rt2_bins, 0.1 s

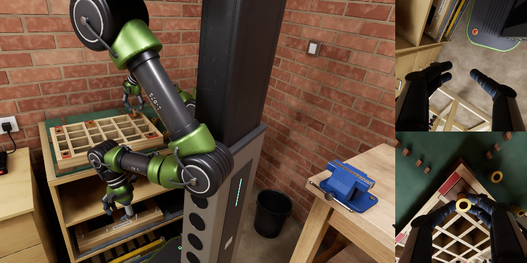R 533 -179 955, -5 -3 -100, -86 -50 6, 14, tips 0 -15 143, 12 17 146, -12 16 146. L 134 229 835, 20 3 -98, -97 -15 -21, 32, tips 0 25 145, 12 -24 146, -12 -24 146. Base. Camera -417 563 1513, 51 -70 -49, -78 -62 7

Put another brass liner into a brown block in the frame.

0 128 128 126 128 128 128 255 128 128 128 128 128 128 128 128 128 128 128 128 128 128 128 190 128 128 128 128 128 128 128 128 128 128 128 128
